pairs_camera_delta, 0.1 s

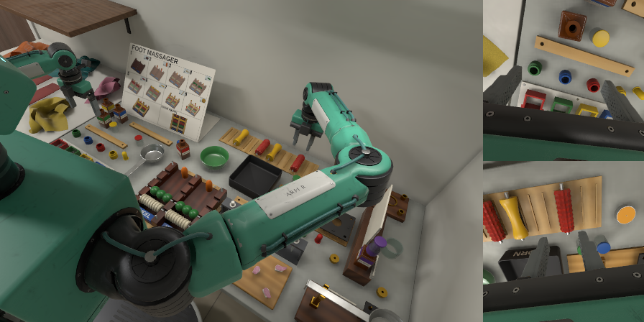R 218 -60 971, -8 68 72, 87 40 -29, 41. L -602 -202 1035, -6 69 73, 92 32 -23, 110. Base. Camera 780, 6 -68 -73

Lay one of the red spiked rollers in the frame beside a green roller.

R: position x=+7 y=+25 z=+36 rotation rx=-0.2 ry=+2.2 rz=+1.3 | L: position x=+0 y=+0 z=+0 | base forward=+0 left=+0 turn_left=+0.0
